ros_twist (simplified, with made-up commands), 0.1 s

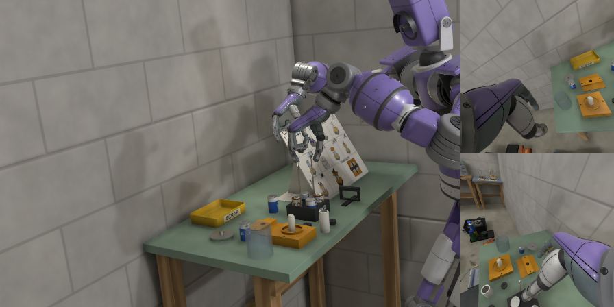R 450 -176 275, -9 39 -92, 100 4 -9, 49, tips 15 2 127, 16 88 126, 6 44 75, -10 40 66. L 497 192 296, 1 -1 -100, -94 34 -1, 20, tips 15 -23 124, 15 -72 126, 6 -43 74, -10 -41 66. Base. Camera 823 1494 643, -10 -97 -23, -99 13 -11

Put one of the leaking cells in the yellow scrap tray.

right_twist: {linear: {x: 0.002, y: -0.005, z: -0.218}, angular: {x: 0.00, y: 0.00, z: 0.00}}
right_gripper: {position: 0.042}
right_thumb: {thumb_x: 0.001, thumb_y: 0.022, thumb_z: 0.003}
right_index: {index_x: 0.000, index_y: -0.025, index_z: 0.000}
right_middle: {middle_x: 0.000, middle_y: 0.000, middle_z: 0.000}
right_ring: {ring_x: 0.000, ring_y: 0.000, ring_z: 0.000}
left_twist: {linear: {x: 0.000, y: 0.000, z: 0.000}, angular: {x: 0.00, y: 0.00, z: 0.00}}
left_gripper: {position: 0.020}
left_thumb: {thumb_x: 0.000, thumb_y: 0.000, thumb_z: 0.000}
left_index: {index_x: 0.000, index_y: 0.000, index_z: 0.000}
left_middle: {middle_x: 0.000, middle_y: 0.000, middle_z: 0.000}
left_ring: {ring_x: 0.000, ring_y: 0.000, ring_z: 0.000}
cmd_vel: {linear: {x: 0.000, y: 0.000}, angular: {z: 0.00}}
